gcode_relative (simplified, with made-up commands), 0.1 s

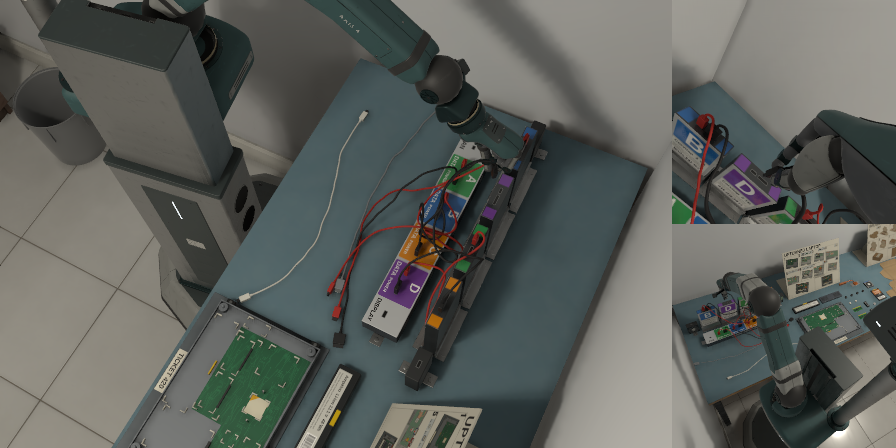R 6 -635 234, -1 0 -100, -10 -99 0, 0, tips 10 37 125, 17 53 126, 7 45 63. Base. Camera -722 -698 1431, 39 22 -89, 35 -93 -7

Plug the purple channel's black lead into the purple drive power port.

G91 G1 X-2.6 Y-4.3 Z-8.3
